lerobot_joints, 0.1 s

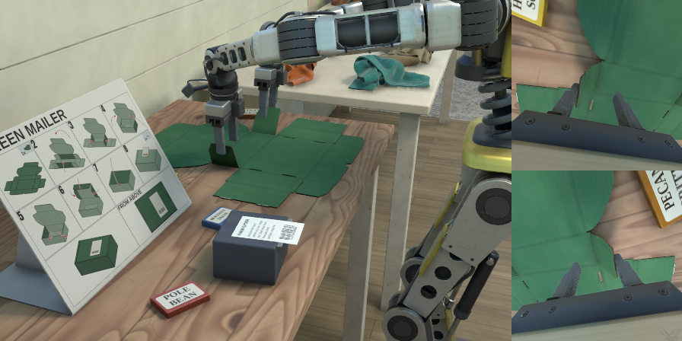R joints 74 21 -87 56 84 -75 34, 567 -138 66, 1 12 -99, 0 -99 -12, 60. L joints 82 18 -105 54 100 -67 34, 568 125 67, 0 -12 -99, 0 -99 12, 60. Torso joints 436. Base. Camera -26 1405 612, 35 -85 -40, -93 -38 0
{"right_j1.pos": 73.5, "right_j2.pos": 21.0, "right_j3.pos": -86.5, "right_j4.pos": 55.7, "right_j5.pos": 84.2, "right_j6.pos": -75.0, "right_j7.pos": 34.3, "right_grip.pos": 54, "left_j1.pos": 81.9, "left_j2.pos": 18.0, "left_j3.pos": -104.8, "left_j4.pos": 53.7, "left_j5.pos": 100.1, "left_j6.pos": -67.5, "left_j7.pos": 33.7, "left_grip.pos": 55, "t1.pos": 436.5, "forward.pos": 0.0, "left.pos": 0.0, "turn_left.pos": 0.0}

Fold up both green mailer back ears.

{"right_j1.pos": 73.6, "right_j2.pos": 19.3, "right_j3.pos": -86.3, "right_j4.pos": 54.8, "right_j5.pos": 83.9, "right_j6.pos": -75.2, "right_j7.pos": 35.0, "right_grip.pos": 54, "left_j1.pos": 82.1, "left_j2.pos": 16.5, "left_j3.pos": -104.4, "left_j4.pos": 53.3, "left_j5.pos": 100.0, "left_j6.pos": -68.0, "left_j7.pos": 34.8, "left_grip.pos": 55, "t1.pos": 436.5, "forward.pos": 0.0, "left.pos": 0.0, "turn_left.pos": 0.0}
